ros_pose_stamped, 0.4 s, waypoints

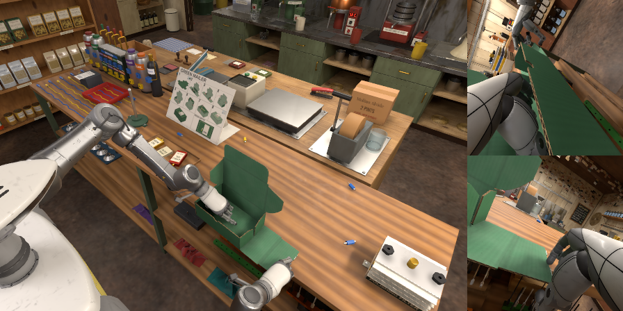R 565 -245 -5, 48 6 -88, 86 -22 45, 30, tips 14 19 123, 17 83 123, 6 47 80, -11 43 71. L 618 56 12, 40 -4 -91, 4 100 -2, 74, tips 9 11 132, 16 -111 135, 7 -47 80, -11 -44 72. Base. Camera 101 -423 935, 58 48 -65, 64 -77 0
right_pose: {position: {x: 0.5652, y: -0.2454, z: -0.0045}, orientation: {x: 0.752, y: 0.611, z: 0.209, w: 0.131}}
right_gripper: {position: 0.0300}
right_thumb: {thumb_x: 0.0144, thumb_y: 0.0187, thumb_z: 0.1225}
right_index: {index_x: 0.0167, index_y: 0.0826, index_z: 0.1231}
right_middle: {middle_x: 0.0062, middle_y: 0.0473, middle_z: 0.0801}
right_ring: {ring_x: -0.0106, ring_y: 0.0434, ring_z: 0.0709}
left_pose: {position: {x: 0.6180, y: 0.0565, z: 0.0125}, orientation: {x: 0.019, y: 0.978, z: -0.015, w: 0.207}}
left_gripper: {position: 0.0740}
left_thumb: {thumb_x: 0.0087, thumb_y: 0.0112, thumb_z: 0.1320}
left_index: {index_x: 0.0164, index_y: -0.1108, index_z: 0.1346}
left_middle: {middle_x: 0.0066, middle_y: -0.0472, middle_z: 0.0803}
left_ring: {ring_x: -0.0108, ring_y: -0.0435, ring_z: 0.0715}
base: {forward: 0.0000, left: 0.0000, turn_left: 0.000}

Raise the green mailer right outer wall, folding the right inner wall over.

right_pose: {position: {x: 0.5872, y: -0.2320, z: 0.0648}, orientation: {x: 0.755, y: 0.606, z: 0.221, w: 0.116}}
right_gripper: {position: 0.0297}
right_thumb: {thumb_x: 0.0142, thumb_y: 0.0190, thumb_z: 0.1227}
right_index: {index_x: 0.0165, index_y: 0.0824, index_z: 0.1229}
right_middle: {middle_x: 0.0062, middle_y: 0.0473, middle_z: 0.0800}
right_ring: {ring_x: -0.0106, ring_y: 0.0434, ring_z: 0.0708}
left_pose: {position: {x: 0.6173, y: 0.0595, z: -0.0024}, orientation: {x: 0.023, y: 0.980, z: -0.007, w: 0.199}}
left_gripper: {position: 0.0594}
left_thumb: {thumb_x: 0.0095, thumb_y: 0.0063, thumb_z: 0.1330}
left_index: {index_x: 0.0235, index_y: -0.1075, index_z: 0.1355}
left_middle: {middle_x: 0.0066, middle_y: -0.0472, middle_z: 0.0804}
left_ring: {ring_x: -0.0108, ring_y: -0.0435, ring_z: 0.0716}
base: {forward: 0.0000, left: 0.0001, turn_left: 0.000}
